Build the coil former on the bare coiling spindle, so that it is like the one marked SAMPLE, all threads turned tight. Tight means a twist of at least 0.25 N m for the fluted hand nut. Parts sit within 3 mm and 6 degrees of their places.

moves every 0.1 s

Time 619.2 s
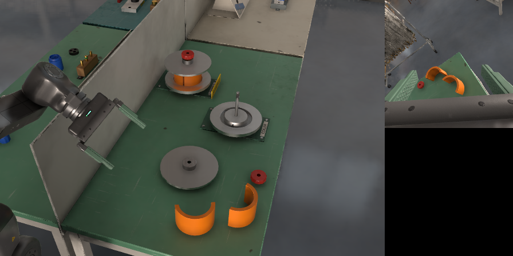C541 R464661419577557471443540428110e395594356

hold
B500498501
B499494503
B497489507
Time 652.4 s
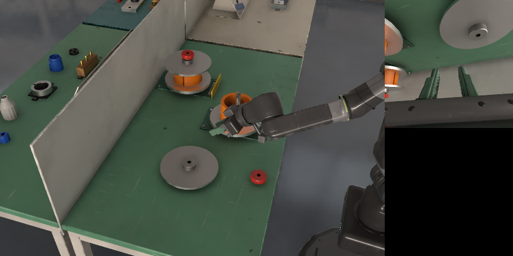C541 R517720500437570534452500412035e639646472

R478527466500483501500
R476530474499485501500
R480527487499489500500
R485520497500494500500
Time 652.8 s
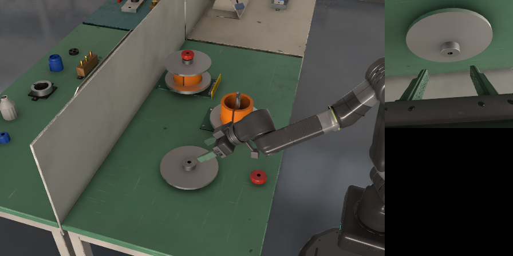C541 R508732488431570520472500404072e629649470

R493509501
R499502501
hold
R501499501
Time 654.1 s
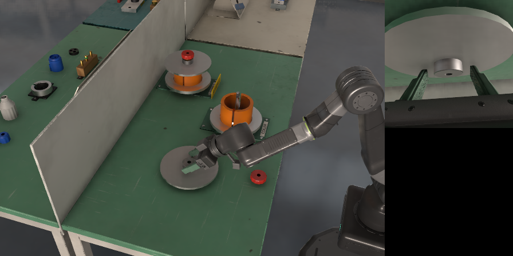C541 R495748491431570519474500404072e612657471

hold
R501499500
R501499500500500500460
R501499500500500500460
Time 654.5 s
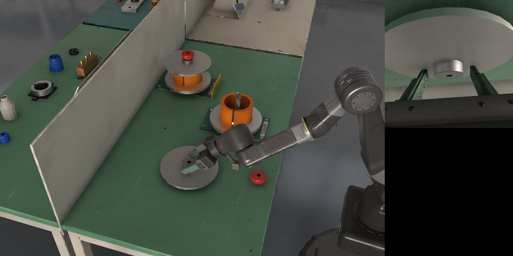C541 R495749491431569519474500403072e611657471

R501499500500500500460
R501499500500500500460
R501499500500500500490
R501499500500500500490
R501499500500500500490
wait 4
R501486500
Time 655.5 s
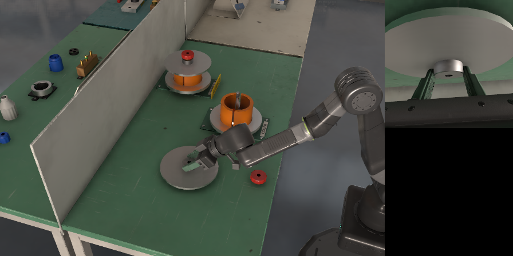C541 R495748491431570519474500403047e611657471

R501473501
R502457502
R507450506
R512449514500501501500
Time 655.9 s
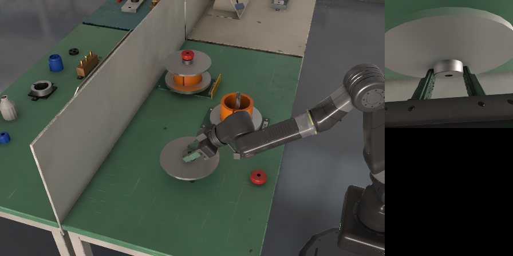C541 R496735492431570519474500403047e619654471

R517452522
R521456528500501501500
R523459531500502501500
R525462533
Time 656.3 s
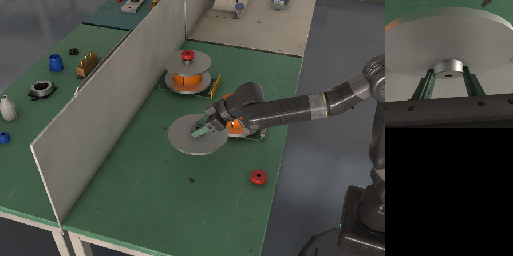C541 R504717503432570520472500404047e630649474

R526465534501502501500
R528467536501502501500
R529469536500502501500
R529471538500502501500
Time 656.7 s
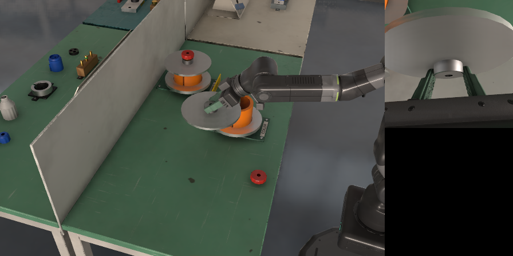C541 R513706516432570521470500405047e641646477

R529474539
R531478540501502500500
R532482540
R532489540500502501500
